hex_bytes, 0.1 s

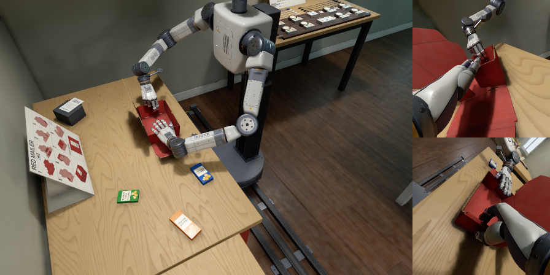R -313 993 1244, -2 100 0, 43 1 -90, 16, tips 16 36 123, 23 66 124, 6 67 123, -10 43 56, -22 41 51. L -213 1026 1023, -20 85 48, 50 51 -70, 29, tips 55 -104 75, 27 -143 97, 4 -154 102, -18 -145 97, -40 -122 86. Base. Camera 1041, -1 71 71, 100 1 0

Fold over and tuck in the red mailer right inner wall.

8008017D57AF80B801FC87FB77983380582F80B80183380D800800800800800800800800800800800800B068008008008008008008008008008008008008017F37F0800800800
